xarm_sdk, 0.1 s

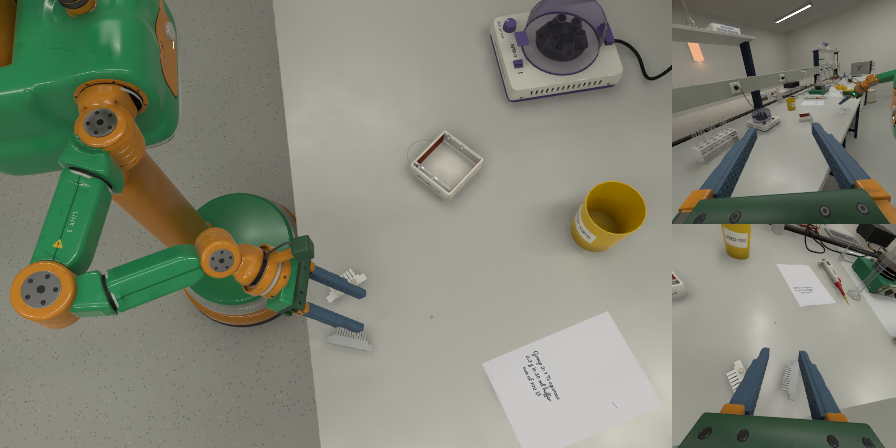R 356 -416 72, 70 -28 -66, -20 -96 20, 42. L 271 348 255, 62 -78 -7, -78 -62 -4, 80. Camera 382 -607 914, -4 36 -93, 99 -12 -9
right.set_servo_cartesian([356.5, -416.3, 71.5, 163.1, -46.7, 0.8])
right.set_gripper_position(447)
left.set_servo_cartesian([271.2, 347.5, 255.3, -147.6, -85.3, -84.0])
left.set_gripper_position(850)

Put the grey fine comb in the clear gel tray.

right.set_servo_cartesian([336.1, -430.8, 67.7, 174.6, -49.0, -12.7])
left.set_servo_cartesian([270.7, 347.6, 255.4, -147.5, -85.3, -84.1])
